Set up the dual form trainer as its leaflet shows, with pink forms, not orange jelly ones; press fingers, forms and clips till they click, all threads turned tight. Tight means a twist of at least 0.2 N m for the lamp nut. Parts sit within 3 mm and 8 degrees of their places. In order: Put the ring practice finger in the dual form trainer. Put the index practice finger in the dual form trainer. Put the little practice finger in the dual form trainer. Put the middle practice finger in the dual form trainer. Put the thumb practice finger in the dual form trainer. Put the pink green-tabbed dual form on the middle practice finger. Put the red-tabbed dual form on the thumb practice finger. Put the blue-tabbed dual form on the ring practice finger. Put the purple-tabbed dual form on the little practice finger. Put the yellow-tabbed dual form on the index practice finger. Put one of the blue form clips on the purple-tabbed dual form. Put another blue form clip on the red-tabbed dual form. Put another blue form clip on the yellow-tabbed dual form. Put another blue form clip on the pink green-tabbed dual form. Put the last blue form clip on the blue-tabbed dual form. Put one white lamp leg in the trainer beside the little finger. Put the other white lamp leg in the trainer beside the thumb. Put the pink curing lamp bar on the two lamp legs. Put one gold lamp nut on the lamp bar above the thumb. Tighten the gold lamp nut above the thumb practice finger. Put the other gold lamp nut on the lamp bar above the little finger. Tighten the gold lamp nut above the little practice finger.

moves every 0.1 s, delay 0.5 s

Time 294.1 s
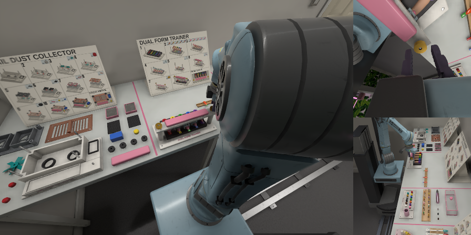C549 R538598346500600499508501600036e522518271

R500500501
hold
hold
hold
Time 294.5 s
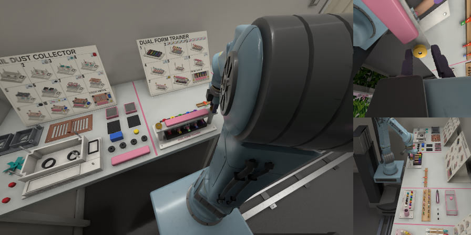C549 R539601347500600499500501600036e523518273

R500500499500503500500
R499500500500512500490
R498500500500523500500
R497500501500535500500
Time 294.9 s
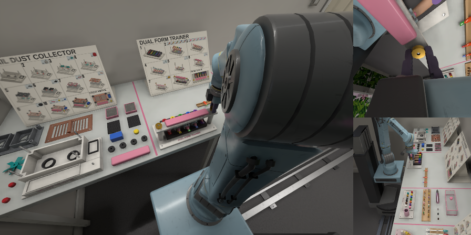C549 R539602347500600499500501600024e524518274

R496500502500544500500
R496500503500547500500
R496500504500548500500
R497500504500548500500
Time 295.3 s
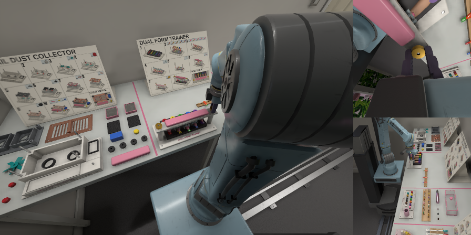C549 R538602347500600499513501599024e524518274

R498500505500548500500
R499500505500549500500e498500505
R500500506500548500500e497500505
R501500506500548500500
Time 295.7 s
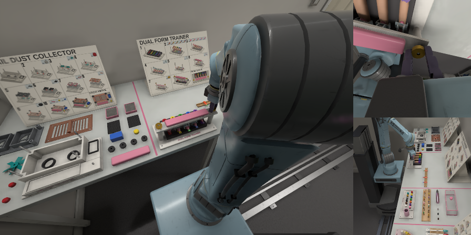C549 R537602348499600499571502571023e523518274

R502500505500548500500
R503500505500547500500
R504500505500548500500
R505500504500550499500
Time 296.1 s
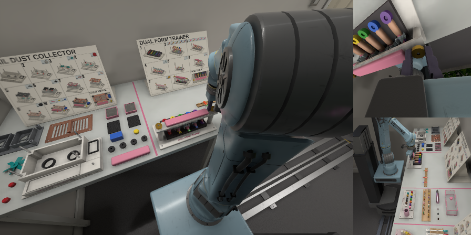C549 R536602350498600499600502505023e523518276

R506500503500550499500
R506500502500550500500
R506500501500550500500
R507500500500551499500
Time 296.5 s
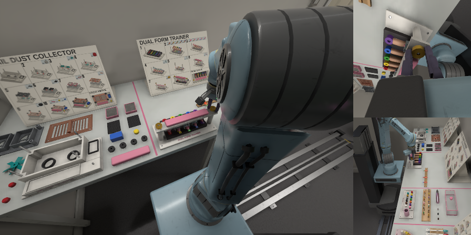C549 R536602352498600500578501438023e523518278

R507500499500551500500
R506500498500552500500e493501500
R506500497500552499500
R505500496500553500500
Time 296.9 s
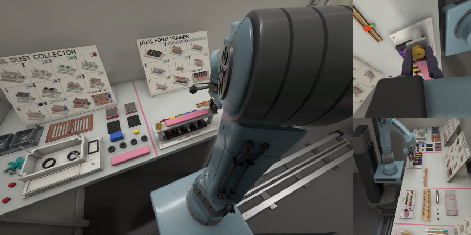C549 R538602353499600500513500401023e524518279

R504500495500554500500
R503500494500555499500
R502500494500556500500e483502500
R501500494500555500500
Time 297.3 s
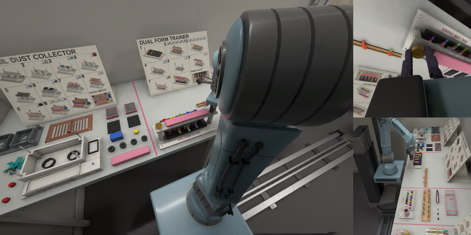C549 R541602353500600500440500420023e523518279

R500500494500548499500
R499500496500538500500
R499500496500534500500e479504504
R498500497499531500500e466509510
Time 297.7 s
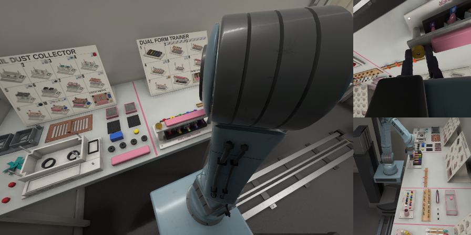C549 R542602351500600500401500490023e519518279

R498500497499528500500e455514518
R499500498500520499500e461514517
R500501499500509499500
hold
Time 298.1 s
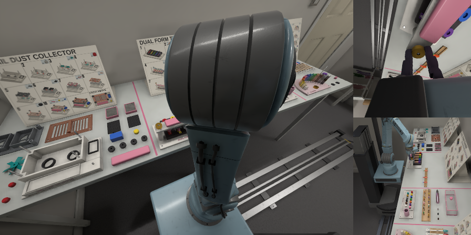C549 R541601349500600500416500554023e511520279

hold
R501501500499499500510
R501501500499499500508
hold
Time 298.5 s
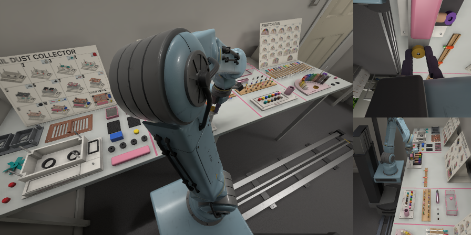C549 R541601348499600500440500580023e496525285

R499500499500500499500
R500497500500495499500e495502500
R502492500500485500500e496502500
R504490501500471500504e508496495
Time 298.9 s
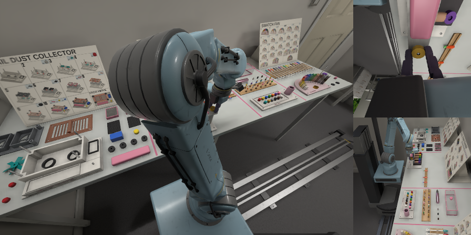C549 R541601348499600499441500581026e495525286

R505492503500456500500e528489487
R506496505500447500500e541486485
R504499507500445501500e541488489
R501499508500444501500e536491493
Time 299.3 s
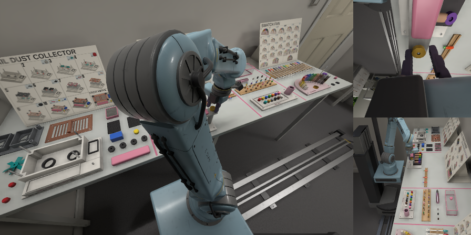C549 R541601348500600499436501577032e494525286

R499500508500445500500e529494496
R497500507500445500500e523496498
R496500507500444500500e518498500
R495500506500444500500e514499501
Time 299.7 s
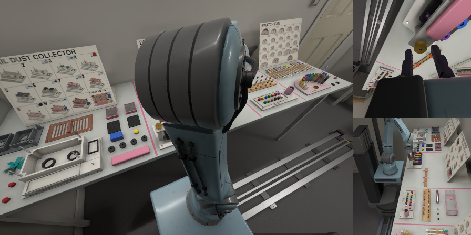C549 R543598349500600500402500519036e504522281

R494500504500447500500e510499500
R493500503500448500500e507499500
R492500502500447500500e504500500
R492500500500447500500e502500499
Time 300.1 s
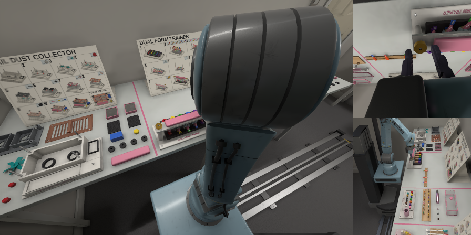C549 R542598353500600500421500439036e517519279

R493500498500449500500e500500497
R493500497500450500500e499500497
R494500496500450500500e498500496
R495500495500451500500e498500495
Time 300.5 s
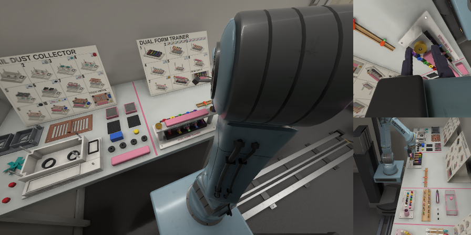C549 R540598354499600501490501400036e522518279

R496500494500451500500e497501495
R497500494500452499500
R498500493500452499500
R499500493500452500500
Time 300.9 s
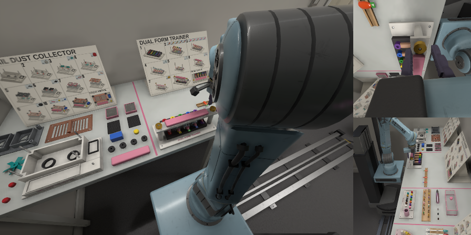C549 R537598354498600500563501422036e522518278

R501500493500452500500
R502500494500452500500
R503500494500452500500e498500496
R505500494500452500500e498500496
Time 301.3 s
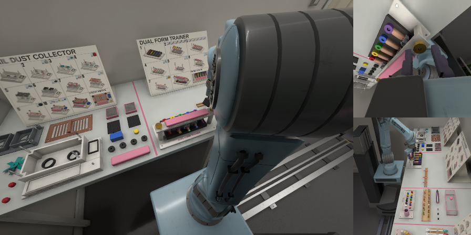C549 R535598351499600500599501485036e521518276

R505499495500452500500e501500496
R506500496500452500500e503500497
R507500498500452500500e503500499
R507500499500452500500
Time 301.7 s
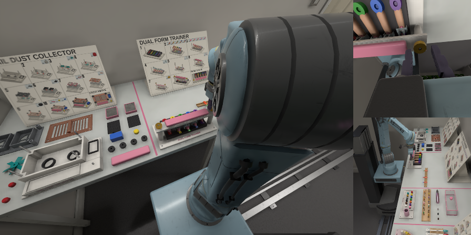C549 R535598348499600499583502555036e521518273

R507500500500452500500
R507500501500453500500
R505502502500462500500
R503504502500473500500
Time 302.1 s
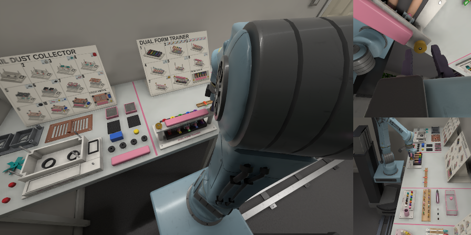C549 R538598346499600499525502597036e521518272

R502507501500486500500
R501509501
R499507502
R498503502500500500482
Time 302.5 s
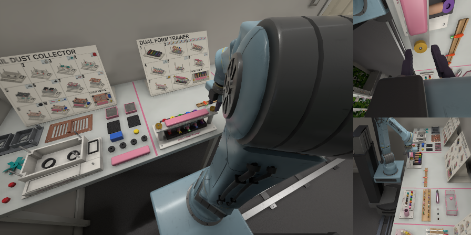C549 R541598346500600499456501590036e524518272

hold
R499500501
hold
hold
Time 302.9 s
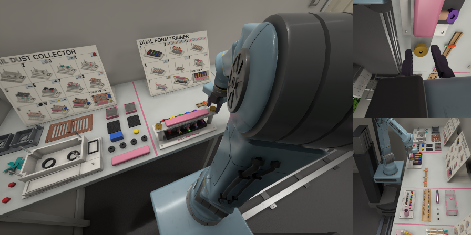C549 R541602347500600499441501580036e525518273

hold
R501500499500502500500
R500500499500510500490
R498500498500521500500
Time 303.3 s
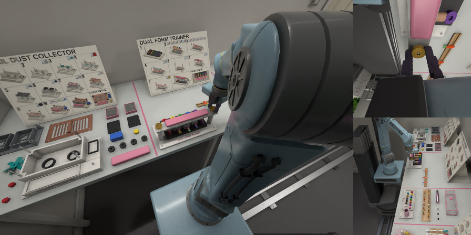C549 R541602348500600499440501580024e526518274

R497500498500534500500
R496500498500544500500
R495500499500548500500
R495500500500549500500e494500501
R495500501500549500500e494500502
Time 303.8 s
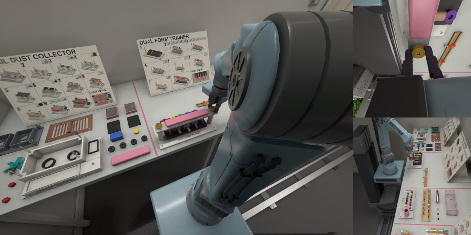C549 R540602348500600499445501584024e526518274

R496500502500548500500e497500502
R496500503500548500500e499501502
R497500504500548500500e499501503
R497500505500549500500
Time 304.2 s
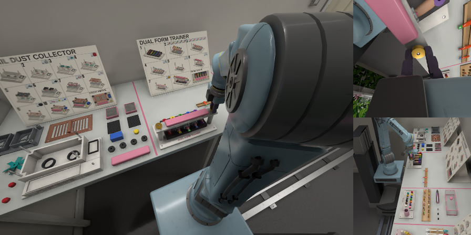C549 R539602347500600499502501600023e525518274

R498500505500549500500
R499500505500548500500
R500500506500548500500
R501500506500548500500
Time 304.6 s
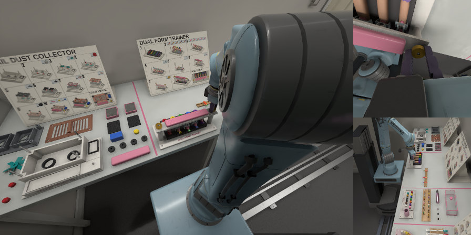C549 R537602348499600499569502572023e523518274

R502500505500548500500
R503500505500548500500
R504500505500549500500
R505500504500549500500
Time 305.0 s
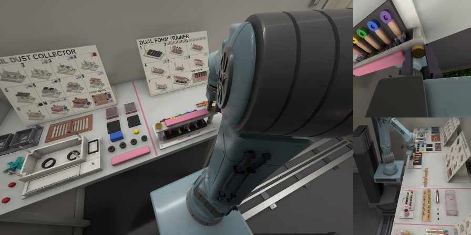C549 R536602350499600499600502507023e523518276

R506500503500551500500
R506500502500550500500
R507500501500550500500e497500502
R507500499500552500500
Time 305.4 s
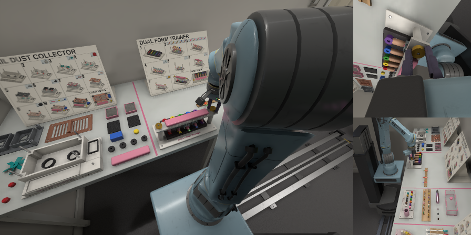C549 R536602352499600500579501438023e524518278

R507500498500553500500
R506500497500552500500
R506500496500553500500
R505500495500553500500
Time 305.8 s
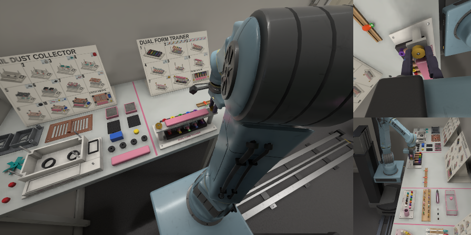C549 R538602353499600500524501403023e525518279

R504500494500553500500
R503500494500554500500e486501499
R501500493500555500500e482502500
R500500494500551500500e483502500
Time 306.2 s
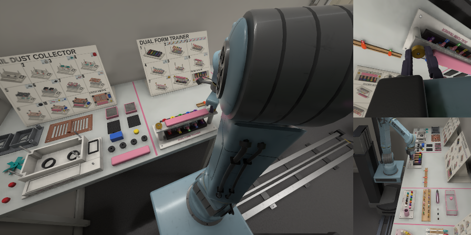C549 R541602353500600500440500420023e523518279

R500500495500537500500e487502500
R500500497500526500500e490502500
R499500497500521500500
R499500497500520500500e486503503
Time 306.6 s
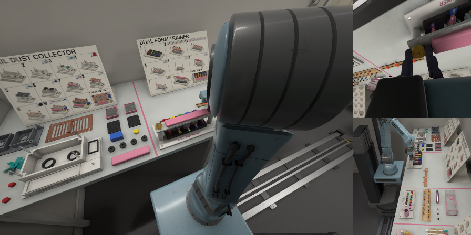C549 R542602351500600500401500487023e520518278

R499500497500520500500e473506508
R499500497500521500500e460511514
R499501498499522500500e454515520
R499501499499516500500
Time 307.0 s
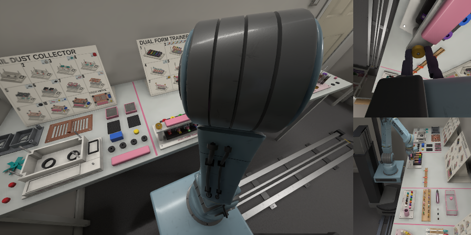C549 R542602349500600500411500545023e514519278

Re485506508
hold
R500501500500500499500
hold
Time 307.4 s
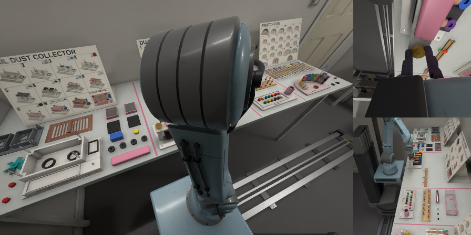C549 R541602348500600500429500571023e503522282

R500501500500500500510
R500501500500500500508
R500501500
hold
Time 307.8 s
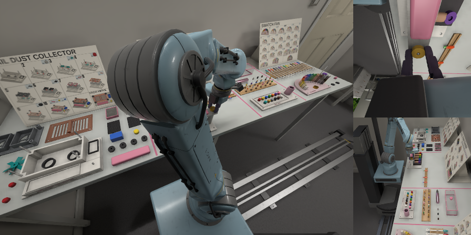C549 R541602348499600499440500580023e494525286

hold
R501496500500492500500e499500500
R502491500500482500504e499500499
R504491501500468500500e513495493
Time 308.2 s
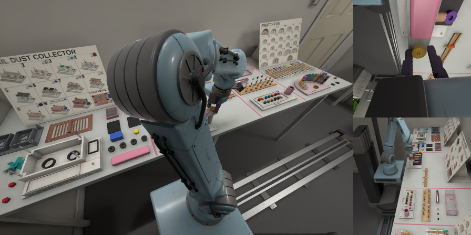C549 R541602348499600500441500581032e494525286

R506493503500454500500
R506496505500446500500
R503499507500445500500
R501500508500445500500
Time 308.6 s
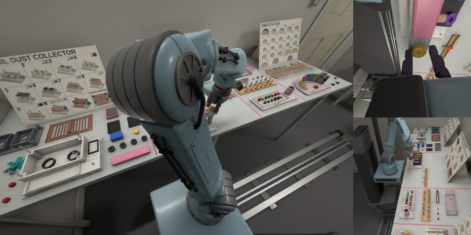C549 R541601348500600500434500575032e494525286

R499500508500445500500
R497500508500444500500e520497500
R496500507500444500500e514498501
R494500505500446500500e511499501
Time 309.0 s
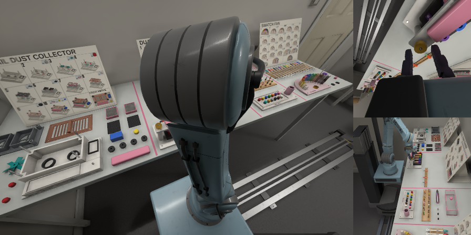C549 R543598349500600500401500514036e505521281

R493500504500447500500e509499500
R493500503500447500500e506499500
R493500501500447500500
R492500499500448500500
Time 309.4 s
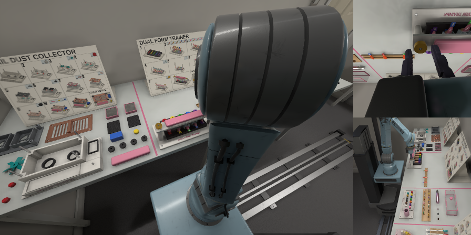C549 R542598353500600501424500435036e518519279

R493500498500449500500
R493500497500450500500
R494500496500451500500
R495500495500451499500
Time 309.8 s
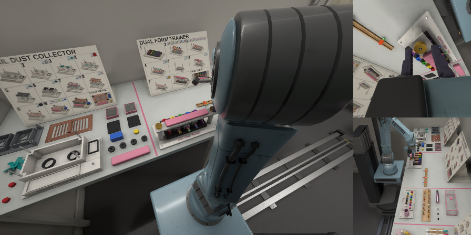C549 R539599354499600501495501400036e522518279

R496500494500452499500e494501495
R497500493500452500500e494501495
R499500493500452500500e497500494
R500500493500451500500e498500494
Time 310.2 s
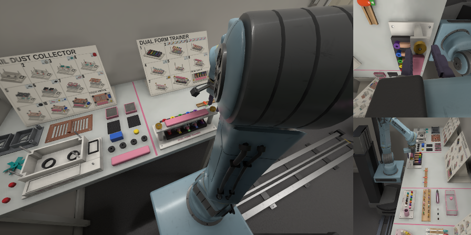C549 R536599353498600500566501425036e523518278

R501500493500451500500e499501494
R502500493500452500500e500501495
R503500494500452500500e500500495
R505500495500452500500e501500496
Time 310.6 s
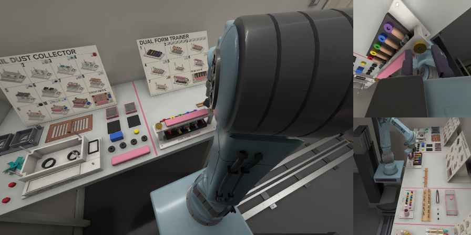C549 R535599351499600500599501488036e521518276

R506500496500452500500e502500497
R506499497500451500500
R506499498500452500500
R507500499500452500500
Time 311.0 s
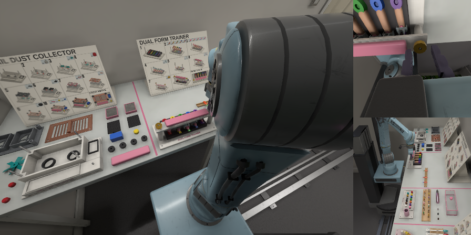C549 R535599348499600499581502558036e521518273

R507501500500452500500
R507501501500454500500
R505502502500464500500
R503504502500475500500
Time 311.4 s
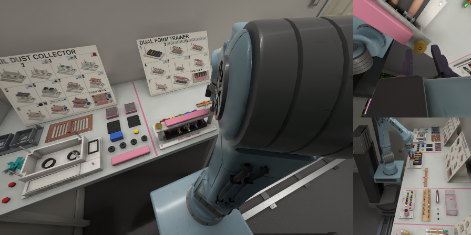C549 R538598346499600498521502598036e522518272

R502508501500488500500
R500509501
R498506502500500500500
R498502502500500500482
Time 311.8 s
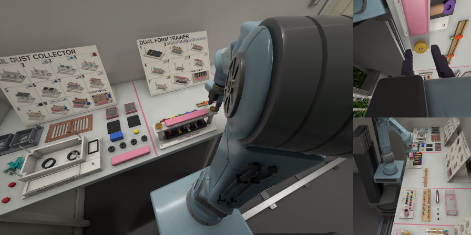C549 R541599346500600499454501589036e524518272

hold
hold
hold
hold
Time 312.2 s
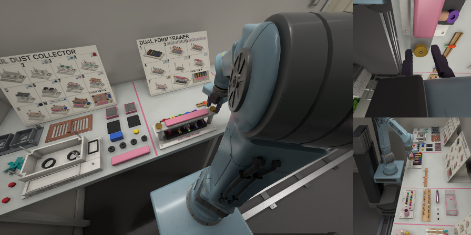C549 R541602347500600499441501580036e526518274

hold
R500500499500503500500
R500500499500512500490
R498500498500523500500
